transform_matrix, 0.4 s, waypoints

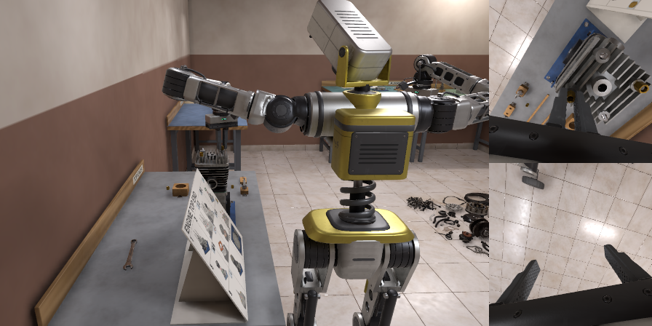R 400 -339 1142, 1 0 -100, 87 50 1, 100. L 371 397 1051, 1 0 -100, -43 90 0, 12. Base. Camera -977 339 1431, 95 -2 -32, -2 -100 0
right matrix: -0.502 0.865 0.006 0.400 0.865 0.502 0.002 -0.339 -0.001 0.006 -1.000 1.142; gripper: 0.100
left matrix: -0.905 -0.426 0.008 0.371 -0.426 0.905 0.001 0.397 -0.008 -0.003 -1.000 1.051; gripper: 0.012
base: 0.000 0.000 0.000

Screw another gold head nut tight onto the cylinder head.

right matrix: -0.494 0.869 0.004 0.400 0.869 0.494 0.000 -0.339 -0.002 0.003 -1.000 1.141
left matrix: -0.986 0.169 0.006 0.371 0.169 0.986 0.008 0.397 -0.004 0.009 -1.000 1.050; gripper: 0.000
